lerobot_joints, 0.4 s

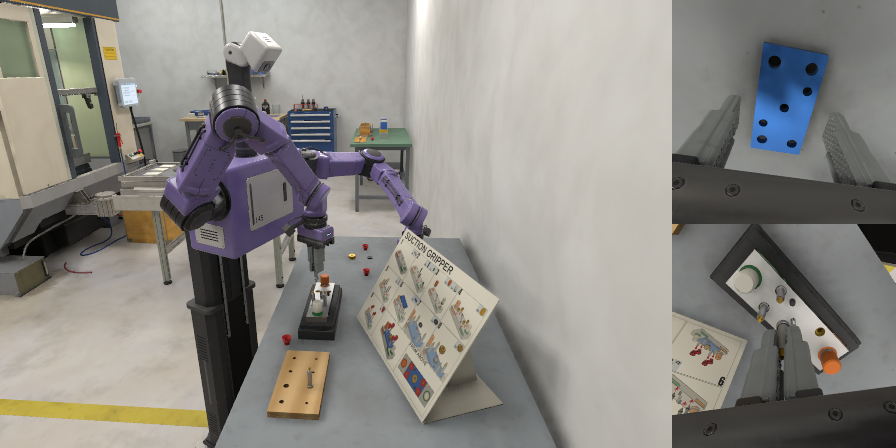R joints 143 6 55 131 -38 -52 23, 282 -12 171, 1 -1 -100, -99 15 -1, 9. L joints 80 69 78 111 -76 -85 -44, 443 308 40, 0 0 -100, 92 -38 0, 76. Torso joints 821. Base. Camera 887 -926 689, -48 81 -34, 86 50 -2
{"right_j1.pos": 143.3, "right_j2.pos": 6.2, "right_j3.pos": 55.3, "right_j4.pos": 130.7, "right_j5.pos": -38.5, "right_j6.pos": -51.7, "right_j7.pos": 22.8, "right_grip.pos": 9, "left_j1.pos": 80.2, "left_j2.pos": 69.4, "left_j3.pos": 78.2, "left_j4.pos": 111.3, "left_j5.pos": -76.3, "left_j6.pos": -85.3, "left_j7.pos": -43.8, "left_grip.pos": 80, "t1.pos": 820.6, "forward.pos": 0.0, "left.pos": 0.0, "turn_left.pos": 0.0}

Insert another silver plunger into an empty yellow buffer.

{"right_j1.pos": 139.0, "right_j2.pos": -9.4, "right_j3.pos": 58.9, "right_j4.pos": 124.4, "right_j5.pos": -42.7, "right_j6.pos": -44.1, "right_j7.pos": 28.7, "right_grip.pos": 0, "left_j1.pos": 80.2, "left_j2.pos": 69.3, "left_j3.pos": 78.2, "left_j4.pos": 111.3, "left_j5.pos": -76.3, "left_j6.pos": -85.3, "left_j7.pos": -43.7, "left_grip.pos": 80, "t1.pos": 821.0, "forward.pos": 0.1, "left.pos": 0.0, "turn_left.pos": 0.0}
